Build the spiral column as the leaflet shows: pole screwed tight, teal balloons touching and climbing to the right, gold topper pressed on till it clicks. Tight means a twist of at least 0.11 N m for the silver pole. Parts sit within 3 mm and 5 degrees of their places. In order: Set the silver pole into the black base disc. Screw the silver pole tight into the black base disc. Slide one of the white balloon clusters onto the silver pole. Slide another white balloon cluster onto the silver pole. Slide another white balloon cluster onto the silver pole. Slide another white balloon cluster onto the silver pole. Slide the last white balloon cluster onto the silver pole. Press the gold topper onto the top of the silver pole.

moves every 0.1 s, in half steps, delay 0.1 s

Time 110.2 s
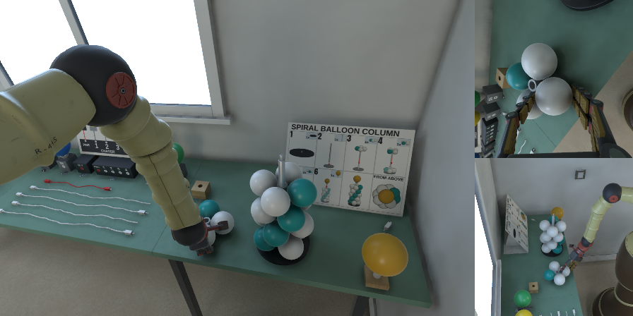C536 R449691404492583556522556420078e445531345

hold
R499486497
R501468498
R502442504500504500500
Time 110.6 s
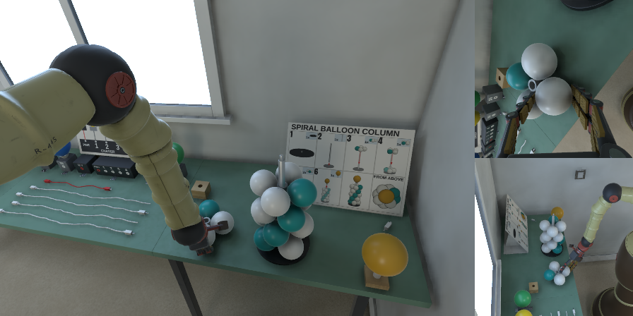C536 R449690404492583556522556420078e444529344

R507420509500508500500
R510402515500512500500
R513394522500516500500
R518392529500522500500
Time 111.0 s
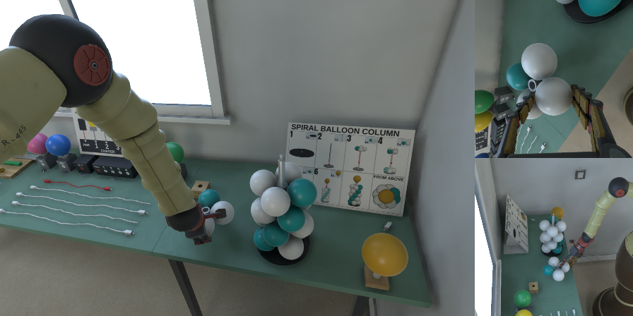C536 R450674406496583556517556419078e439515337

R520392533500524500500
R521392536500526500500
R521392538500528500500
R524392538499530502500
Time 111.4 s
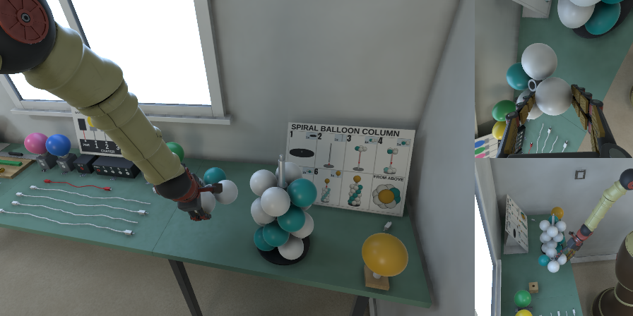C536 R454653413505583556503556417078e431501328

R528392535499532502500
R531392530500532500500
R536394522500532500500
R539392512501534498500
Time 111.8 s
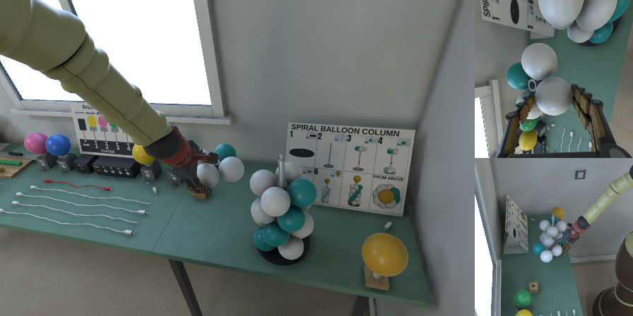C536 R460632421517583552484555418078e426491321

R546392502500536500500e480478455
R553394490501538498500e484484453
R558400477500538500500e490480459
R564408466501536498500e493482461
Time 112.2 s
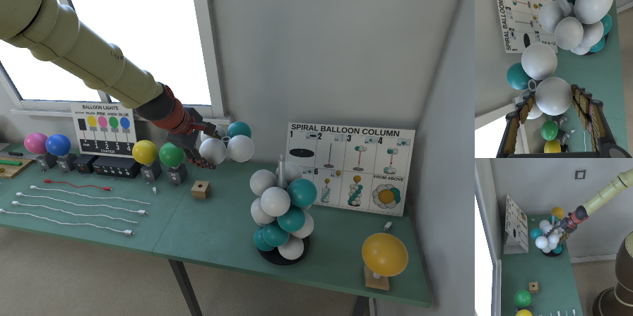C536 R469612421530583547464555425078e423485311

R569416455501536498500e496484463
R570424449501536498500e498486464
R569428446501534498500e500488469
R566440451500530500500e504492481
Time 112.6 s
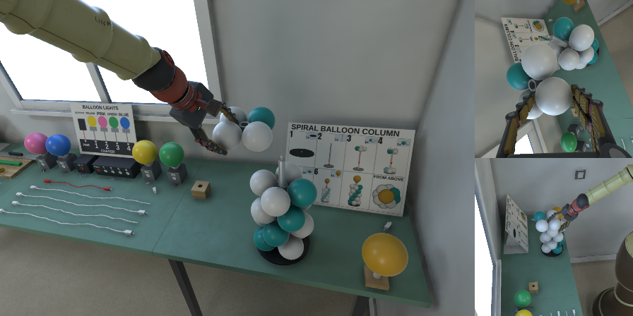C536 R483595412540583539447556436078e421482302

R566452460499524497500e510496492
R560468470498518499500e514500504
R550484479498514499500e515504509
R537494485500510500500e513506513
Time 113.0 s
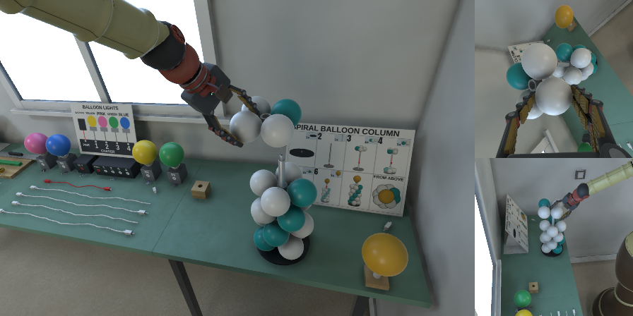C536 R495587405546583532438556445078e423481300

R523502488501506498500e512506512
R514502492e509504512
R509502493500502500500e509504512
Re509504512
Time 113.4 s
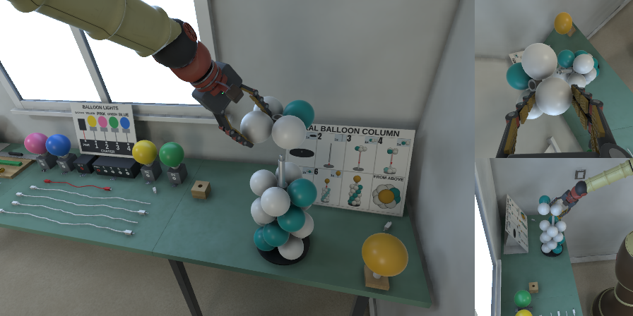C536 R500588404547583531436556447078e424481301

R504498498
hold
hold
hold
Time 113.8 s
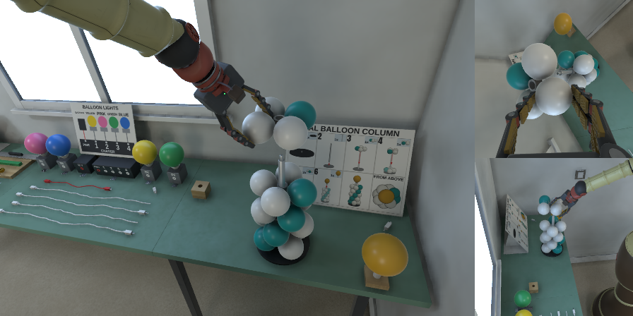C536 R500588404547583530436556447078e424481301

hold
hold
R500498493
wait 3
R501508487501500498500
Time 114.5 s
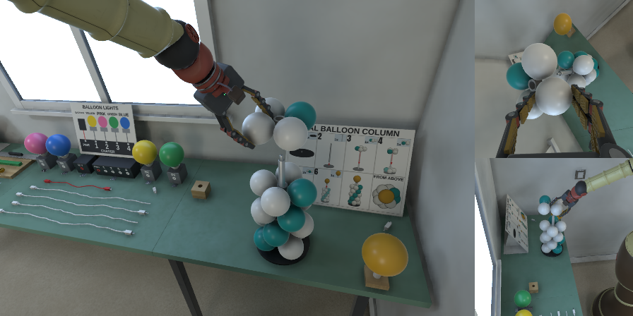C536 R500588404547583530436556447078e424481301

R502522473
R501542463499500497500
R500554465
R500562477
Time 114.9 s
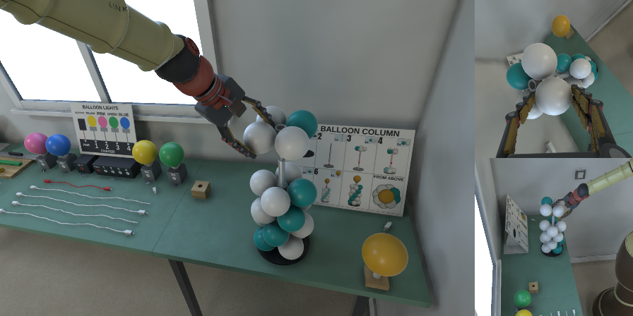C536 R501596398548582530437557447078e424482300

R501556491
R501542498
R499530497
R499524495
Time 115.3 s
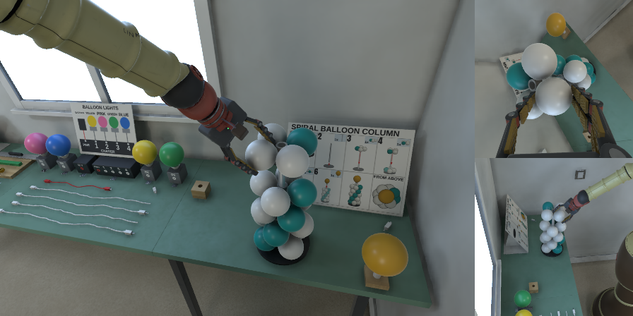C536 R501606398548582530437556447078e426485304

R499522495
R500522496
R502520497
hold
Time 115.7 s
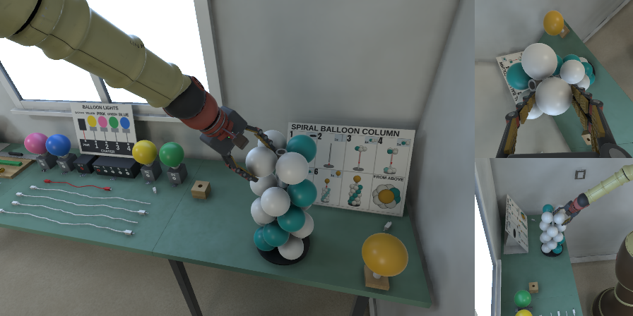C536 R501611398548582530436556447078e428487306

hold
hold
R499498495
hold
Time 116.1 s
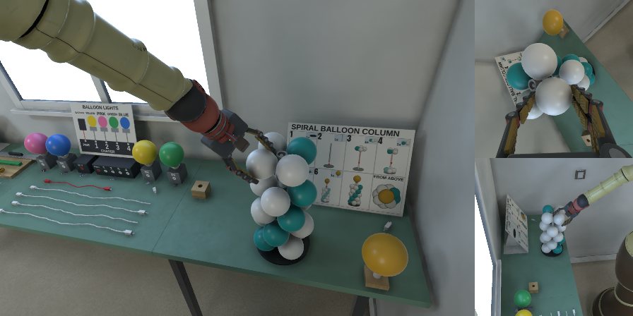C536 R501612397548582530437556447078e428487306

hold
R501514498
R501532498
R499540497
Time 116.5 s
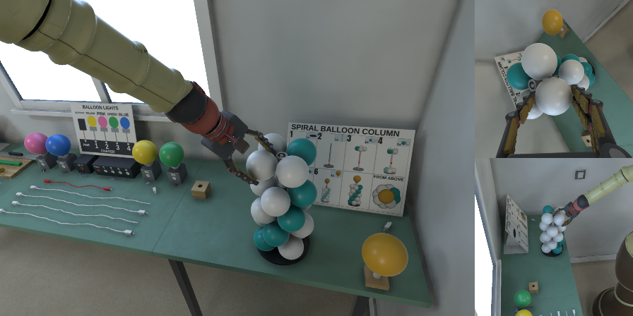C536 R501615398548582530436556447078e429489308

R499532497
R500526496
R500522496
R500512496
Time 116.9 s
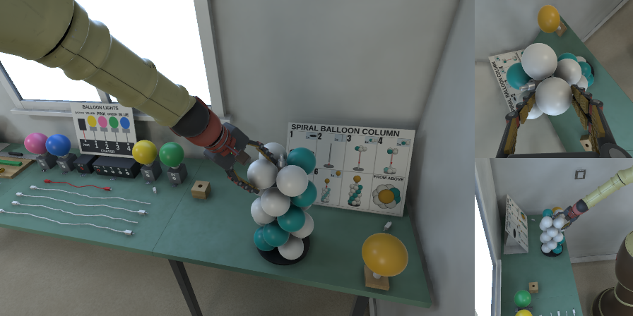C536 R501622398548582530436556447078e430492310

R499502497
hold
hold
hold
R500498496500502500514
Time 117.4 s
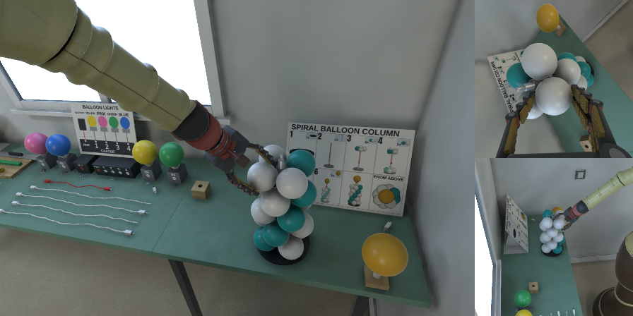C536 R501622398548582530437556447078e430493310

R500498496500502500511
hold
hold
hold
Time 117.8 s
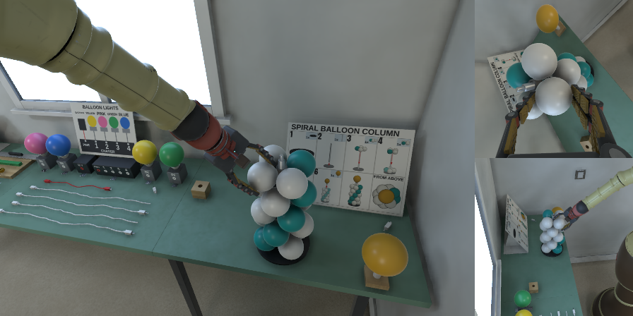C536 R501623397549582529436556448083e430493310

hold
hold
hold
hold
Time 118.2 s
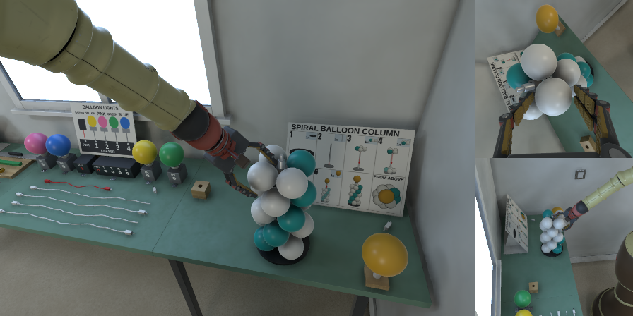C536 R501623397549582529436556448089e430493310

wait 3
R492480490503500499540
R483462481503500499540
R486442461508506502540
R497438442513514505540
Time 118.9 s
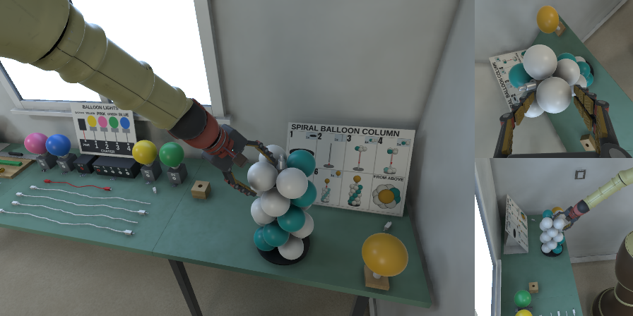C536 R499618396549582530436557449091e427489304

R527456435518522509539
R554484432522526511500
R569512434523528512500
R570524437523528512500
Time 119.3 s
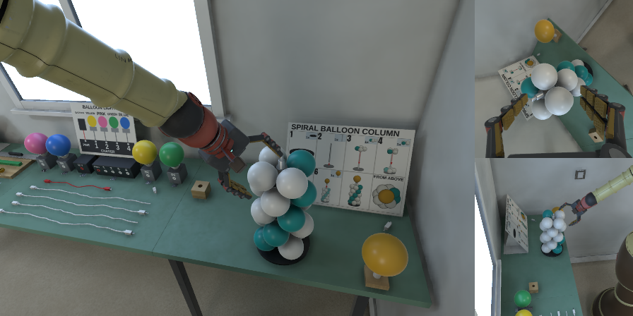C536 R505612383549580534426559467122e426487295

R562530435526526511500
R554536430526526511500
R547542425526526511500
R545546429525526513500
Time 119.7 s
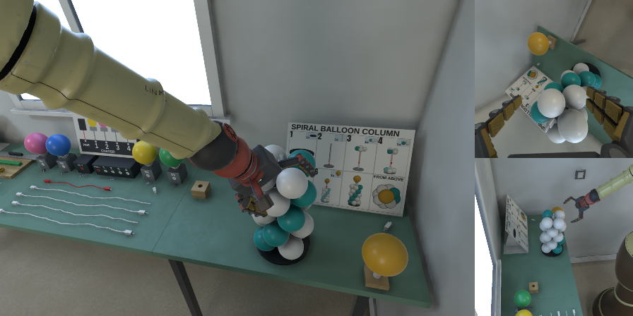C536 R517619371548578539417555492132e429493291

R547550433527524514500
R549554438527524514500
R553552443525526513500
R556548449524526514500
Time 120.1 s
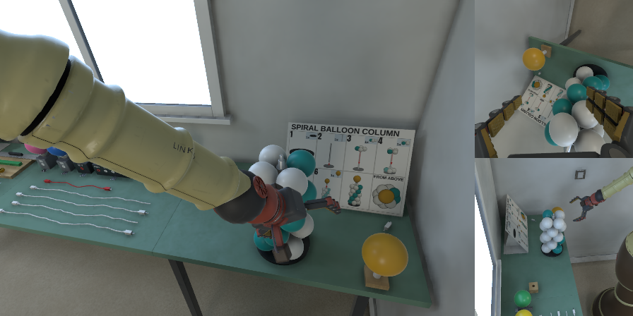C536 R527630358548575545413546516132e437500290

R561540457524526514500
R566540463524526514500
R572538473524524514500
R575536480524524514500
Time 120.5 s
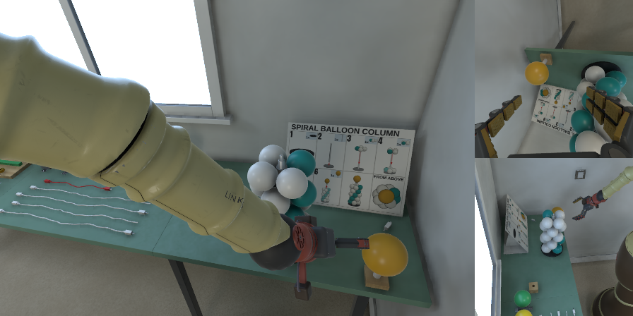C536 R540639350548572549413531539132e452505291

R578534486526526515500
R576532490526526515500
R570532495523524516500
R563530500520522514500
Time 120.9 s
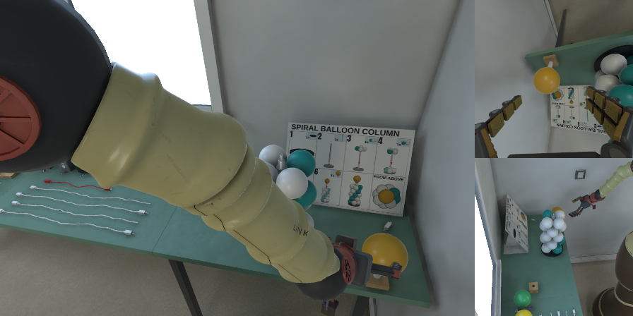C536 R556647348548569554419512557132e469512293

R545524506515516509500
R525518508510510506500
R508506507505506503500
hold
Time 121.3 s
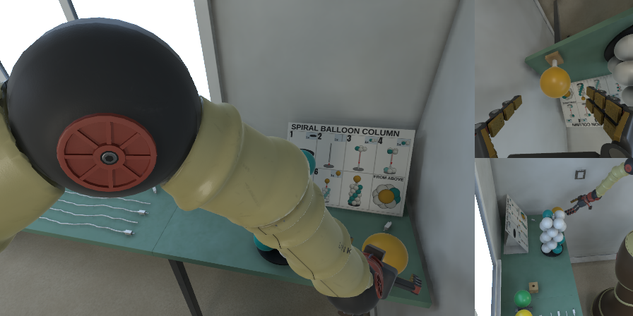C536 R565653349548568555425500566132e476517294

hold
hold
hold
hold
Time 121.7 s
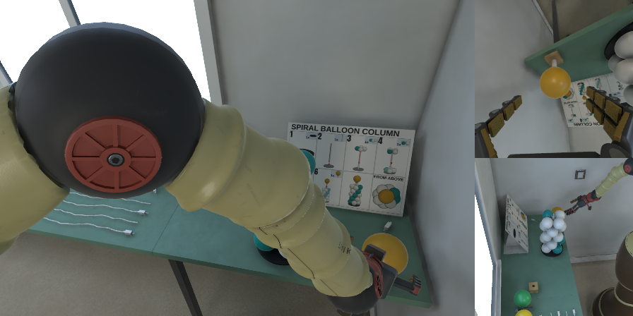C536 R564652349549568555425500566132e476517294

hold
R496496502
R495496504
hold
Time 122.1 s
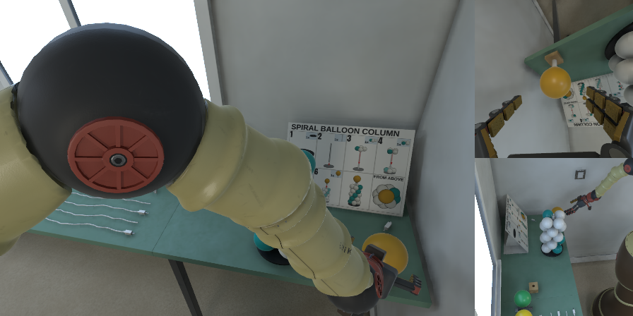C536 R565652350549568555425500566132e476517294

hold
hold
R504508509
R513522522
R521536536
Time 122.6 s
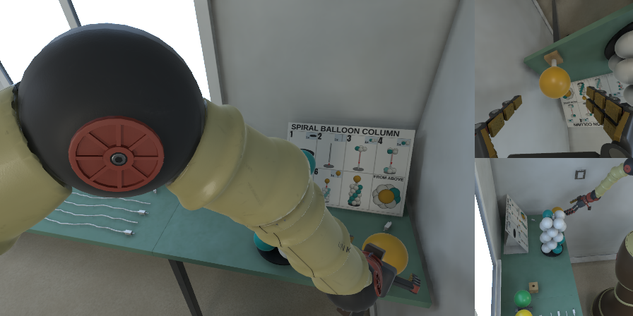C536 R565654351549568555425500566132e478520296

R525540540
R525540540
R525536536501500498500
R524534533
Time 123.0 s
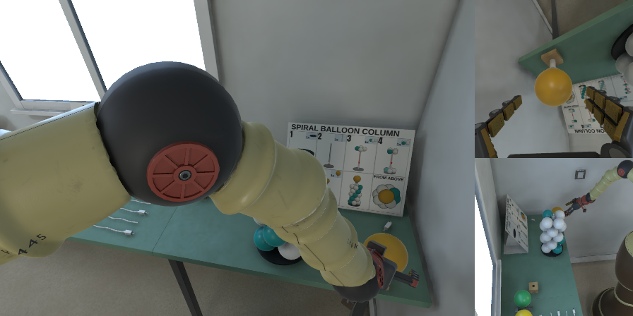C536 R571663359548568555425500566132e484529301

R524534530
R521528527
R517522522
R511516516
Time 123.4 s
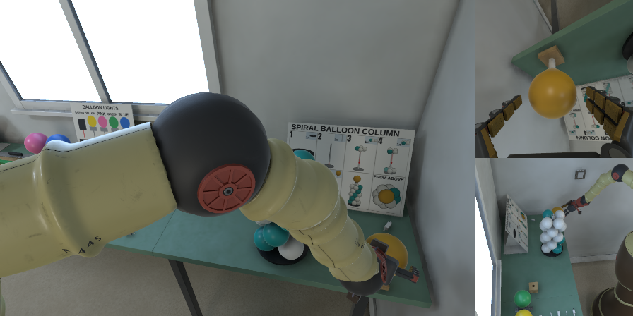C536 R576670365549568555425500566132e488536305

R509512512
R505506508
hold
hold
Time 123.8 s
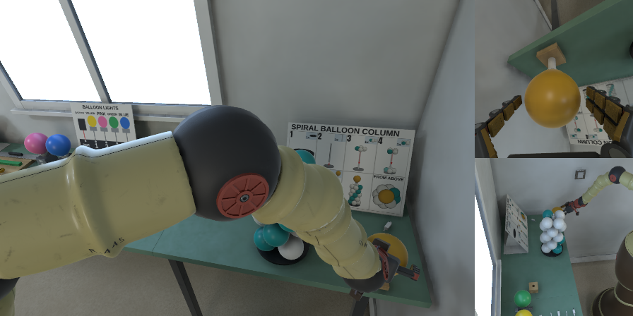C536 R578673367549568555425500566132e490539306

hold
hold
hold
R497496501500500500469
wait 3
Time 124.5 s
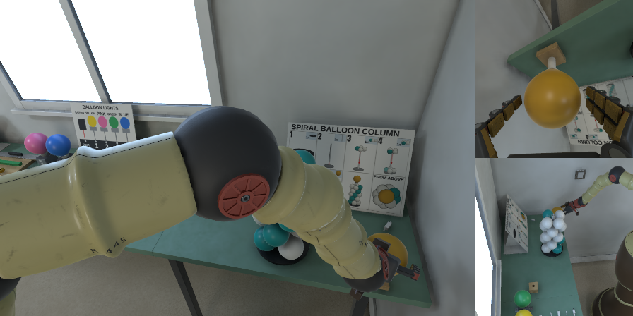C536 R578673367549568555425500566132e490539306

hold
hold
hold
hold
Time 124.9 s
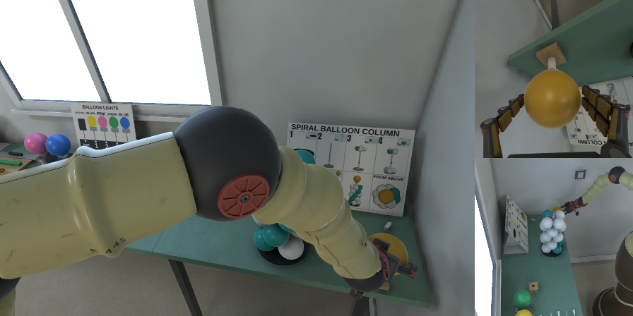C536 R578673367549568555425500566110e490539306

hold
hold
hold
R496498500500500500492
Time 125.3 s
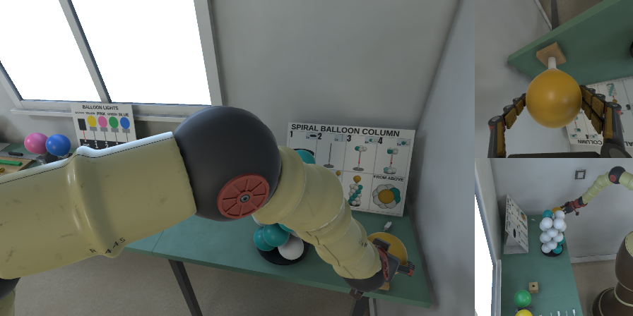C536 R578673367549568555425500566108e490539306

R496490500
R496474500
R498456499
R498444499
R495430501
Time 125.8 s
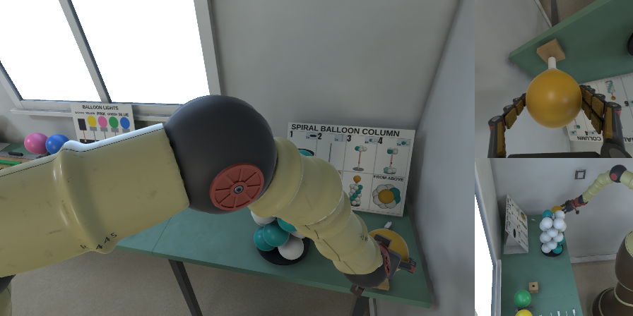C536 R578666367549567555425500566108e487533305

R491416504500498500500
R484400511501496498500
R473396519504494498500
R462394529504492498500
